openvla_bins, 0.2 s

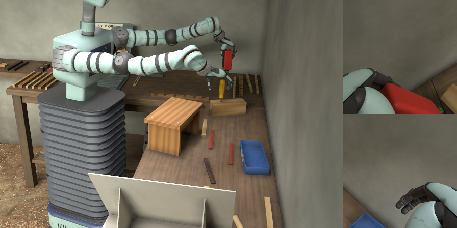R 194 -109 1601, 13 71 69, 99 -13 -5, 53, tips 13 7 105, 18 72 106, 4 72 105. L 300 -306 2101, -3 87 50, -98 8 -19, 37, tips 13 -14 104, 18 -64 106, 3 -64 105. Base. Camera 893, 2 -91 -41

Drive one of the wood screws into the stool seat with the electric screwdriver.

128 128 128 128 128 128 168 128 128 128 128 128 128 128 128 128 93 117 131 128 126 128 71 128 128 128 128 128 128 128 128 128 128 128 128
